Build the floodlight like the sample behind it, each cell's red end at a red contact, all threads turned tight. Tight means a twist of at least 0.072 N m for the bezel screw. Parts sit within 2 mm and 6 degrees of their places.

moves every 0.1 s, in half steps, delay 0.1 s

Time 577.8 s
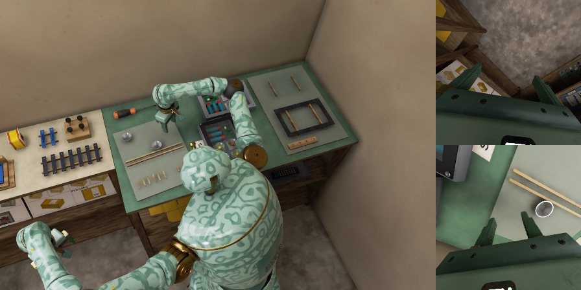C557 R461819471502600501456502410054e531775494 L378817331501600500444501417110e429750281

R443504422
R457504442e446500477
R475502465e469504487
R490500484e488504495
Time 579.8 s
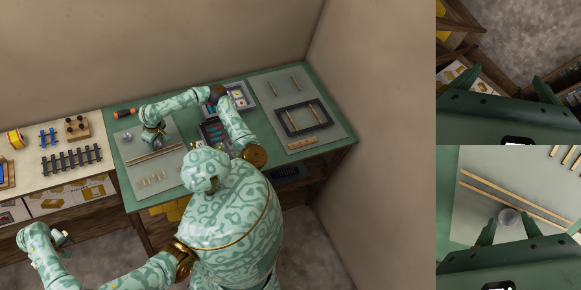C557 R450829456501600501456501410054e514779489 L378818331501600500444501417110e429750281

hold
R503498500500500500484
hold
hold
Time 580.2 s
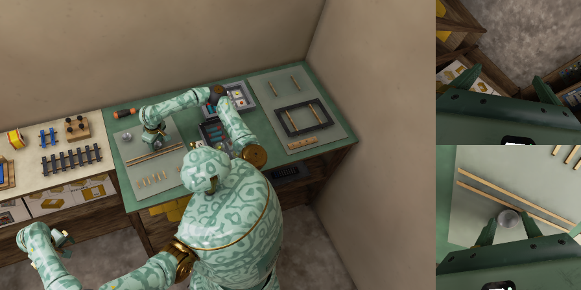C557 R450830456500600501456501410050e514780489 L378817331501600500444501417110e429750281

R500500500
hold
R500500500500500500495
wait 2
R502474501
R505448504
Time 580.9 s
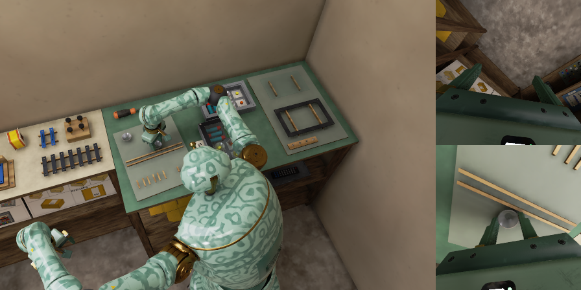C557 R450830456501600501456501410042e514780489 L378818331501600500444501417110e429750281

R519434524
R536440550500498500500
R556454580500496500500
R570472600
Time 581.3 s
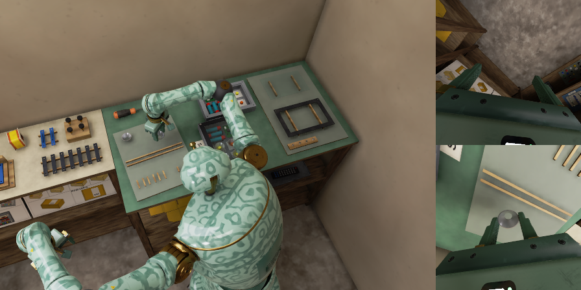C557 R454817463500600500457501410042e519773490 L378818331501600500444501417110e429750281

R579486608501498498500
R583496609500496497500e593528524
R589500605
R591502602501496498500
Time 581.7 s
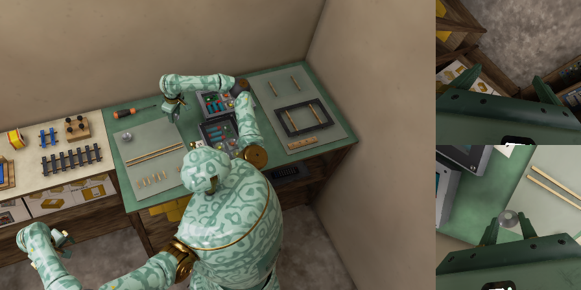C557 R470815486501600500459500409042e538775496 L378818331501600500444501417110e429750281

R597500596501496498500
R600500592
R606500589501498498500
R610500584501496498500
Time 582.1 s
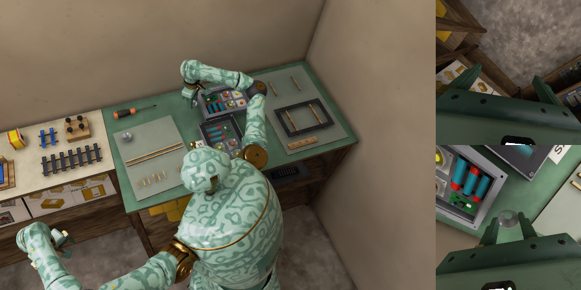C557 R490815506501600500461500408042e557780497 L378817331501600500444501417110e429750281

R615500578
R617500572501496498500
R620502566500496497500
R621504562
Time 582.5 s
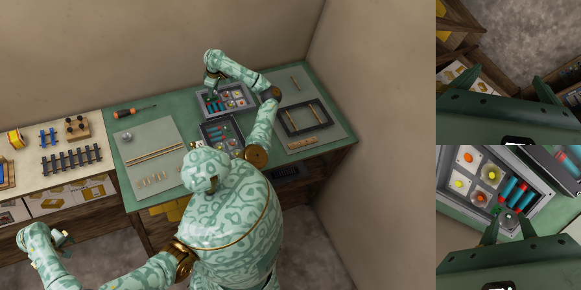C557 R514815523502600500464500407042e573785495 L378817331501600500444501417110e429750281

R613510555501498498500
R601518548501498498500
R579522537501498498500
R556520524
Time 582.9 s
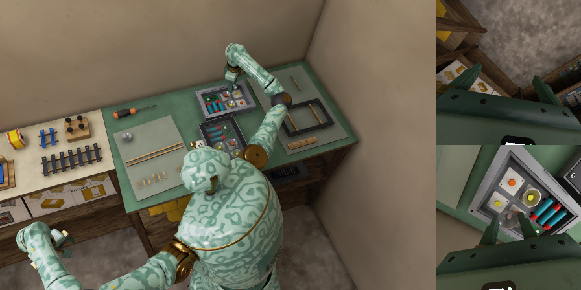C557 R536817534502600499465500406042e585789490 L378817331501600500444501417110e429750281

R529510512
hold
hold
R498500499
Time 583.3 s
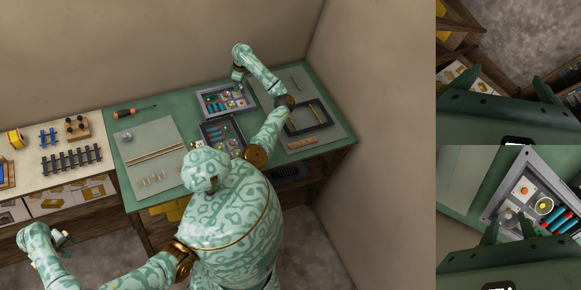C557 R541819536503600500465501406042e588790489 L378817331501600500444501417110e429750281

hold
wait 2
R501504498
R501508498
R503510500
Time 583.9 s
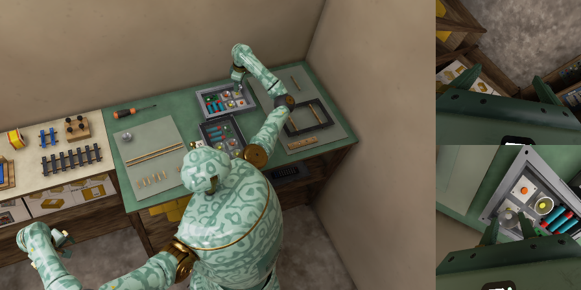C557 R541820536503600500465501406042e588791489 L378817331501600500444501417110e429750281

R503510500498500499500
R503512500
R501512498
R501510498
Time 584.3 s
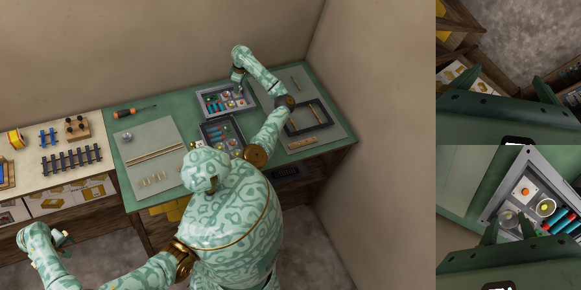C557 R541822536504600499466500406042e588791488 L378817331501600500444501417110e429750281

R501510498
R500510500
R500510500
R500510500
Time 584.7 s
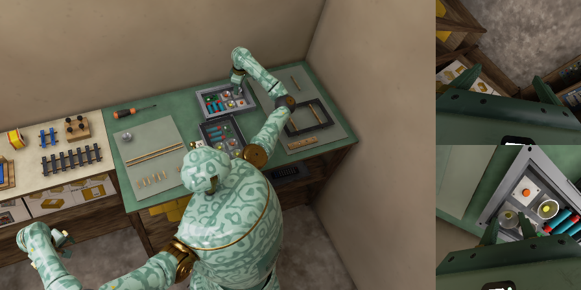C557 R541825536504600499466500406042e589791488 L378817331501600500444501417110e429750281

R501512498
R501512498
R501510498
R500510500
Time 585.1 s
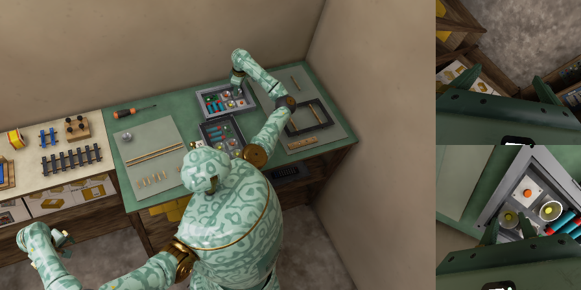C557 R541828536503600499466500406042e590792488 L378817331501600500444501417110e429750281

hold
hold
hold
R500500500
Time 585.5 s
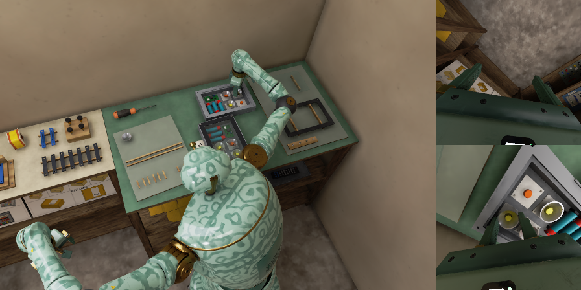C557 R541828536503600499466500406042e590792488 L378818331501600500444501417110e429750281

hold
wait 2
R502500501500500500510
R502500501500500500504
R500496500
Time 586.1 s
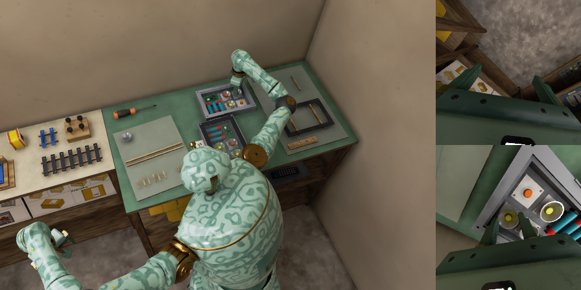C557 R541828536503600499466500406052e590792488 L378817331501600500444501417110e429750281

R501476498
R495458496500500500508
R475456483
R450464470
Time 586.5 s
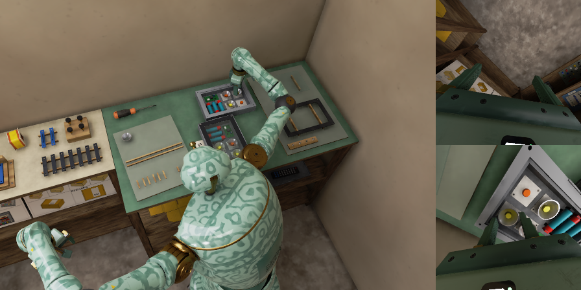C557 R541824536503600499465500406051e589791488 L378817331501600500444501417110e429750281

R422474456
R401482446500502500500
R391492440500504500500
R388498437
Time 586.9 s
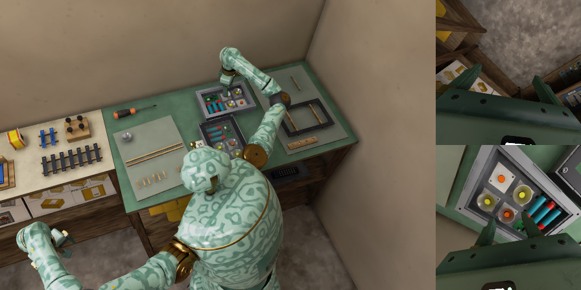C557 R526818528504600500465501406054e582789492 L378817331501600500444501417110e429750281

R386500436500502503500
R386498436500502503500e431478519
R386498436499504502500
R386498436
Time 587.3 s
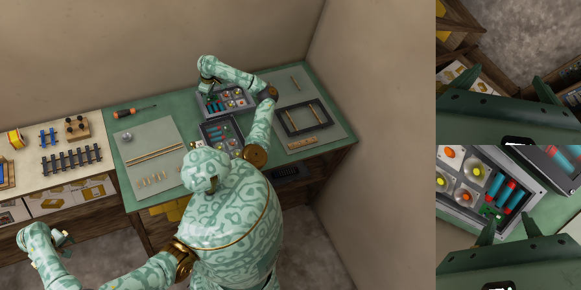C557 R502818514503600500463501407054e568785496 L378817331501600500444501417110e429750281

R385500438500502503500
R385498438500502503500
R386498439500504503500
R385498438
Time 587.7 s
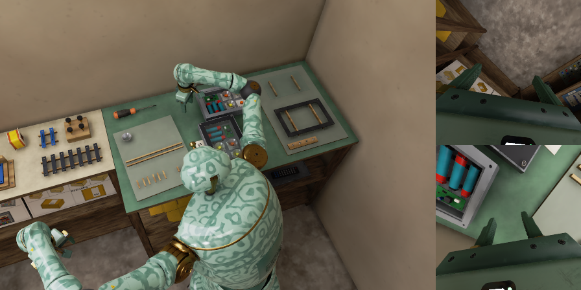C557 R478818500503600500461501408054e548781498 L378817331501600500444500417110e429750281

R386500436500502503500
R385500438500502503500
R385498438502504501500
R385498438
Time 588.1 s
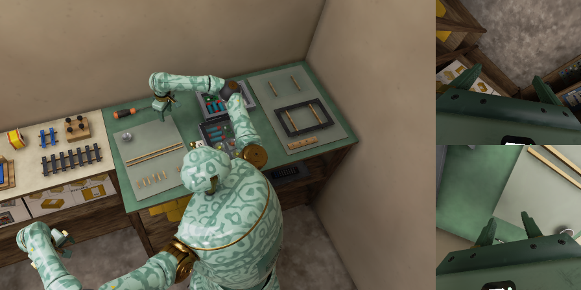C557 R455818487502600500459501409054e525778493 L378817331501600500444500417110e429750281

R385498438502502504500
R388500440502502504500
R395502444500502503500
R407504452500502503500
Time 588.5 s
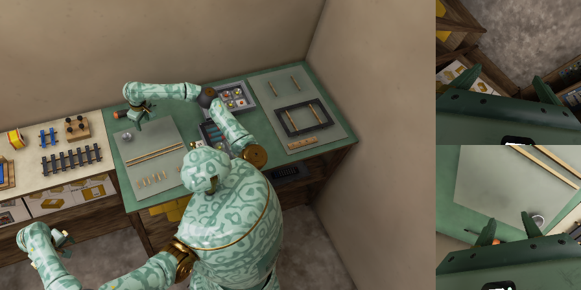C557 R431818473502600501458501409054e502776480 L378817331501600500444500417110e429750281

R431504464
R453502475
R475500489
hold
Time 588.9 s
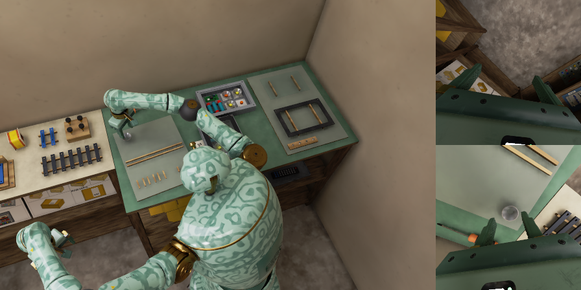C557 R416819465501600500457501410054e487777465 L378818331501600500444501417110e429750281

hold
R502500501
R502514504
R502530507
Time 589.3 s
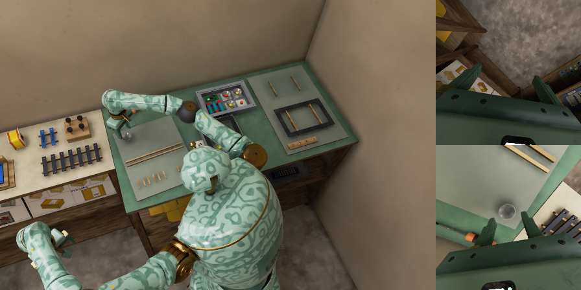C557 R415820464501600501457501410054e486777464 L378817331501600500444501417110e429750281

R503542505
R503540503
R502530501
R500518500
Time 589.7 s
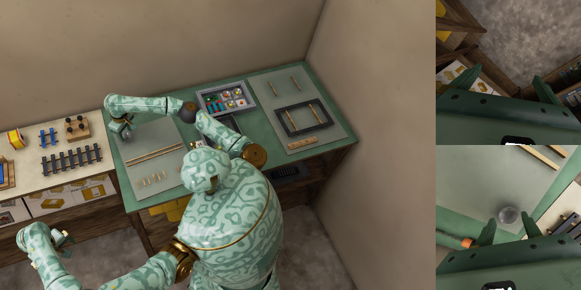C557 R415827465501600501457501410054e487781466 L378818331501600500444501417110e429750281

R501508498
hold
hold
R502498501500500500483
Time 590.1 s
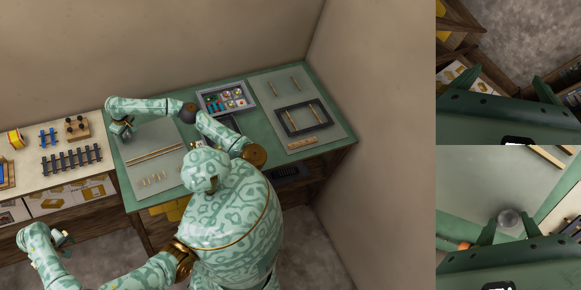C557 R415830465501600501457501410054e487783467 L378817331501600500444501417110e429750281

hold
hold
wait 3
R501474498
R505448504
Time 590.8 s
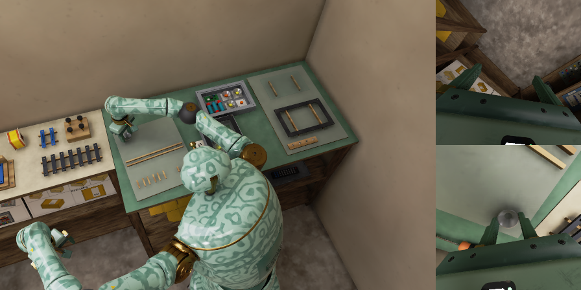C557 R415830465501600501457501410043e487783467 L378818331501600500444501417110e429750281

R522434524
R542440547
R565454575500498500500
R581470593
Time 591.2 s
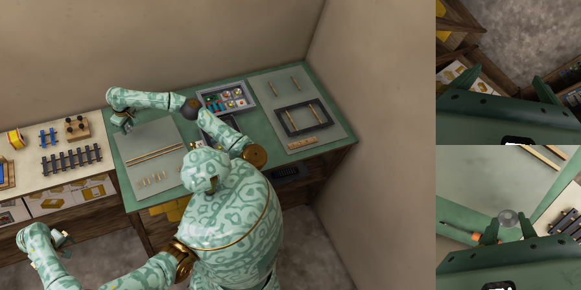C557 R419819470500600501457501410043e490777469 L378818331501600500444501417110e429750281

R590484601500498497500
R594496599500498497500
R598500595501496498500
R602500590
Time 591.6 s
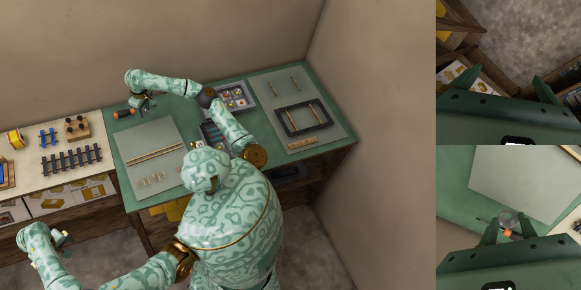C557 R436815491501600501458501409043e506776484 L378818331501600500444501417110e429750281

R608500586498498499500
R612500578498498499500
R617498569
R622498558500496497500
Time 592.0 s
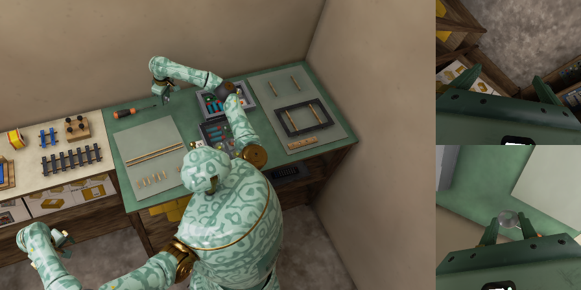C557 R458815509501600501460501408043e526778494 L378818331501600500444501417110e429750281

R625498547
R630500538
R634500528500498500500
R635500518
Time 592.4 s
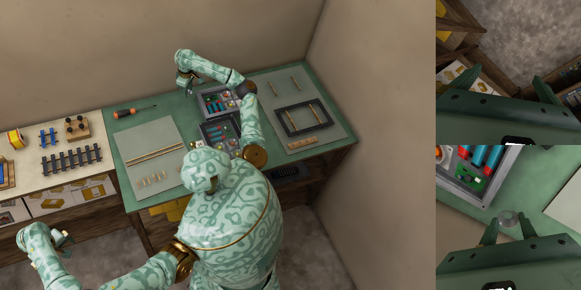C557 R484815521502600501462501408043e549781498 L378818331501600500444501417110e429750281

R635498508498496499500
R636498501
R636500496500498497500
R634504491500498497500
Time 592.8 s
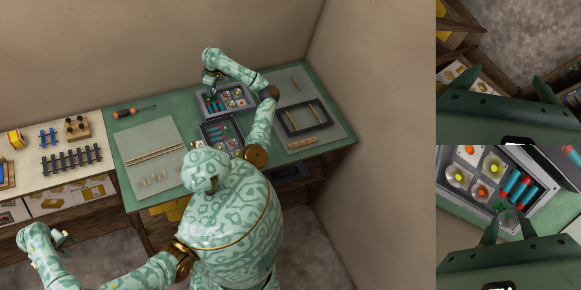C557 R512815524501600501464501407043e574785495 L378817331501600500444501417110e429750281

R625512489
R610518489498498499500
R584520491
R559518493
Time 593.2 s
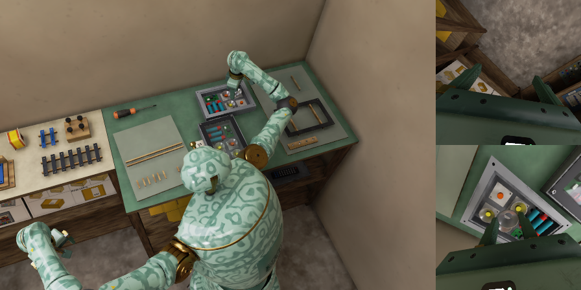C557 R538817523502600501465501406043e593792486 L378817331501600500444501417110e429750281

R530510496
R510502498
hold
hold
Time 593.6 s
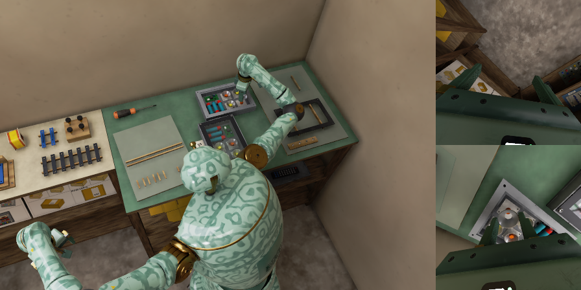C557 R546820522503600500465501406043e598794482 L378817331501600500444501417110e429750281

R500500500
R500504500e500496497
R502508501e503494497
R503510500e504496495
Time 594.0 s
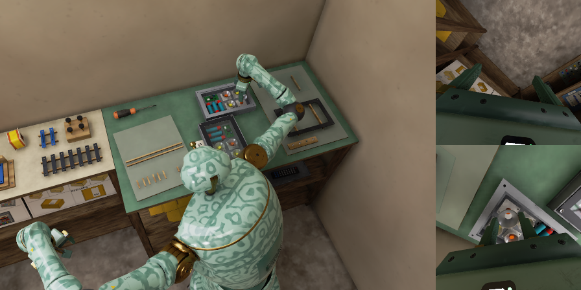C557 R546820522503600500465501406043e598794482 L378817331501600500444501417110e429750281

R500510500
R500510500
R500510500
R503512500
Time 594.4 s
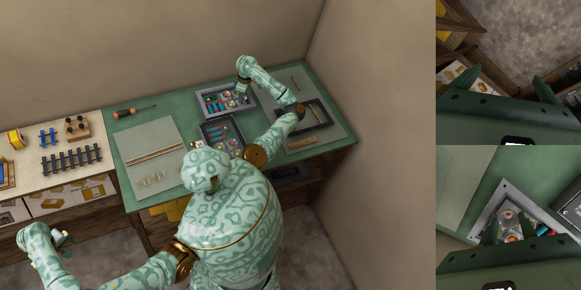C557 R546823522503600500465501406043e599794481 L378817331501600500444501417110e429750281

R501512498
R500510500
R500510500
R500510500
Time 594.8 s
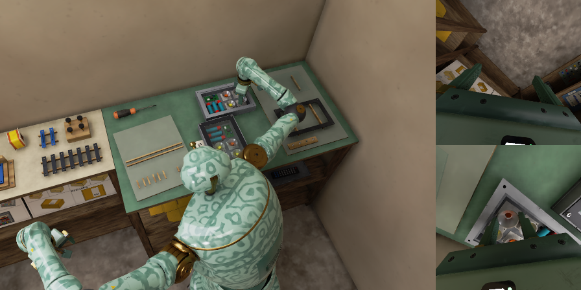C557 R546825522503600500466501406043e600795481 L378817331501600500444501417110e429750281

R501510498
R501510498
R503512500
R501510498
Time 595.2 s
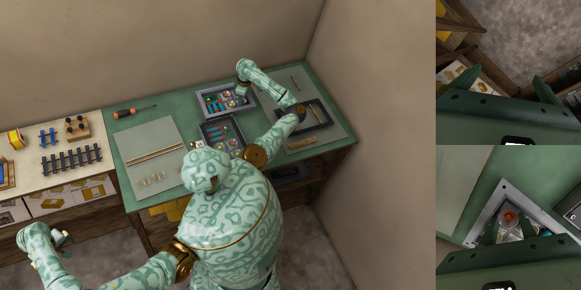C557 R546828522503600500465501406043e600795480 L378817331501600500444501417110e429750281

R501506498
hold
hold
R500500500500500500500
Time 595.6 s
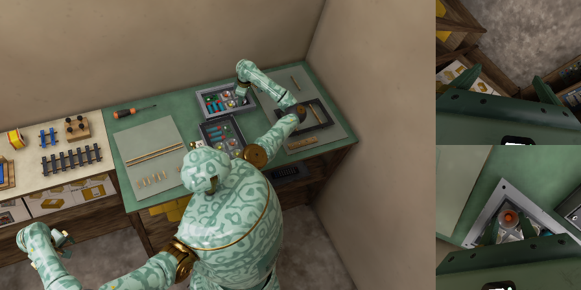C557 R546828522503600501466501406043e600795480 L378818331501600500444501417110e429750281

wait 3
R501500498500500500510
R501500498500500500503
R501492498
R503474500
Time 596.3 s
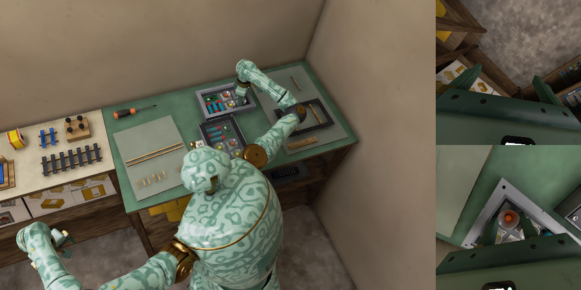C557 R546828522503600501466501406046e601795480 L378817331501600500444501417110e429750281

R503456500
R500444500500500503500
R500450500
R500472500
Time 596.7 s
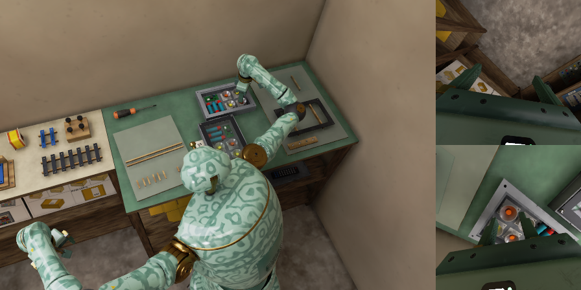C557 R546819522501600501465501406046e599793481 L378817331501600500444501417110e429750281

hold
hold
hold
R471498496500480500487e484490510
R437498493500458500500e466486524
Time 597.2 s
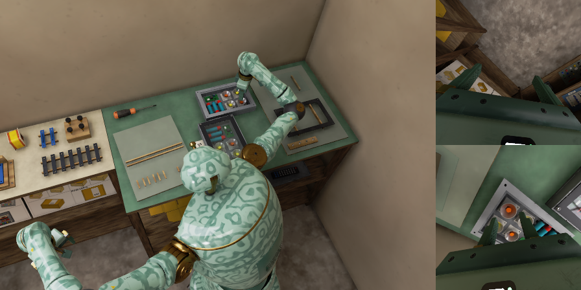C557 R546817522501600501465501406046e599792481 L378817331501600500444501417110e429750281

R403500490500436500500
R381500488500420500500
R368498484500410500500
R364498480499406502500
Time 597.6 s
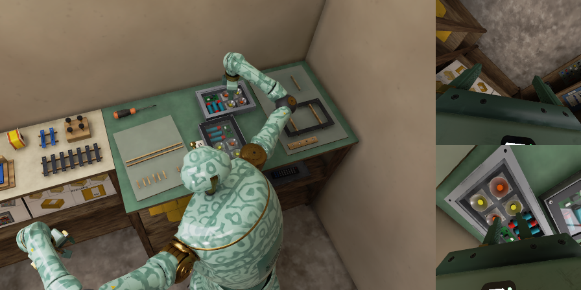C557 R528818520502600501507500400033e587790489 L378817331501600500444501417110e429750281

R365498476500400503500e392492539
R366498472500398503500e396486529
R373498467500398503500e398482520
R379498459502398501500e396490513 L502500504500502500460
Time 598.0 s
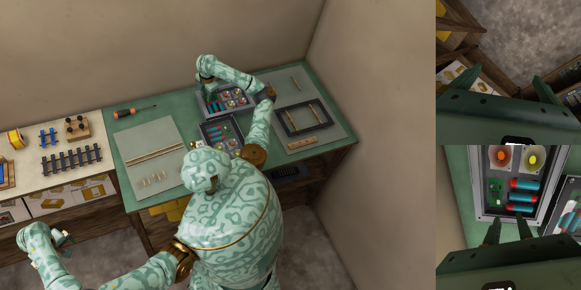C557 R500818515501600500571499429033e565788497 L378817331501600500444500417110e429750281

R389498452500398503500e403492506 L509498526500510500460
R399498445500398503500e411492500 L518498555500520500460
R409498437500398503500e417496495 L526498586500530500463
R418498430500398503500e424496490 L532498610500538500500e468498559
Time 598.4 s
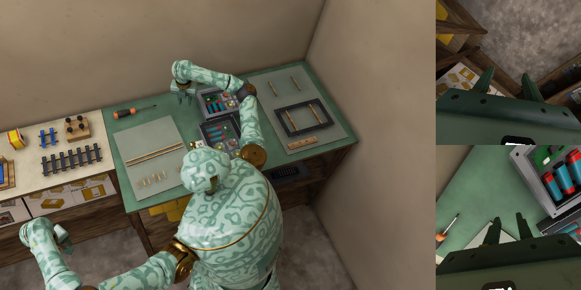C557 R476818505501600500600499496033e544786498 L380817337501600500438500422059e428749285

R429500420500396500500e431498488 L536500624502542501500e458514564
R441500412500398500500e438496486 L536500626502544501500e453524570
R453500401499398502500e446496486 L536500626502544501500e453532579
R462498394499398502500e448498484 L537498629503544500500e454540584
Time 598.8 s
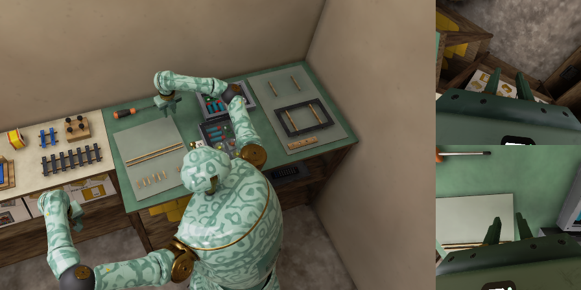C557 R461818488502600501576498565033e529785496 L386818361500600499418500443033e420750299

R473498384499396502500e449498483 L537498629503546500500e457548593
R480498385499402502500e450498481 L536498624503544500500e465552596
R492498408499426502500e463498484 L528500593502532501500e479544577
R497498436500452500500e474498488 L519500561502520501500e484540552
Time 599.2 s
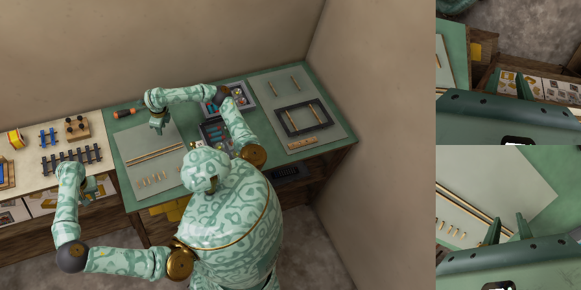C557 R454818465501600501512499599033e518784492 L394818388501600499404501472033e411759318

R501498453500464500500e484492491 L516498543502516501500e476566537
R501498456500468500500e484494491 L509498526e474588527
R501500456497468500500e482500490 L498500511e483562514
R501498456497468500500e478506489
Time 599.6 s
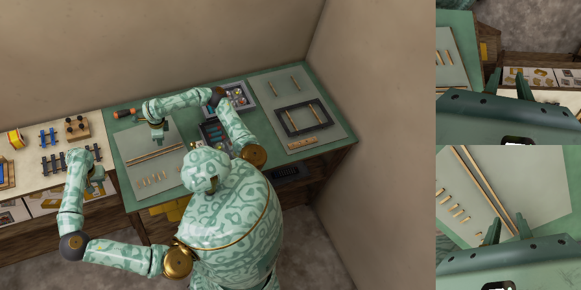C557 R454818453500600502481498598033e513783489 L397818399500600499401500484033e406771327

R502498470500480500500e485504493
hold
hold
hold
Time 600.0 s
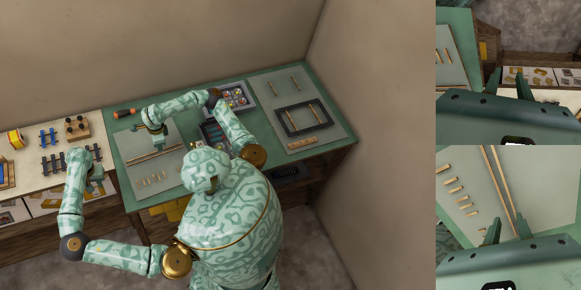C557 R454818447500600501466499594033e510784488 L396818399500600500401500483033e406774328

R501494498e503490500 L501494498
R503478497e511464496 L504474495502500501500e509474492
R503462497500500503500e516444490 L508448494505500504500e516452487
R504456498e519442487 L512432489505500507500e519442484
